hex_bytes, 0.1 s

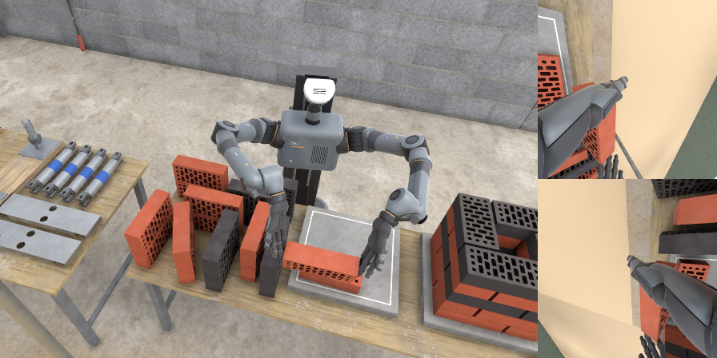R 109 988 674, 52 11 -85, -21 98 0, 27, tips 58 103 74, 33 140 100, 6 153 101, -23 154 82. L 328 989 643, -85 -4 -52, -13 -95 28, 27, tips 58 -103 74, 33 -143 97, 6 -151 104, -23 -155 81. Base. Camera 1455, 3 72 69, 100 -5 0

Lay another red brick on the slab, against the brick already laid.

8B78127218097D37F9BA980080080080080080080080080080080080072781289386684E7A3BAA8008008008008008008008008008008008008018007FD
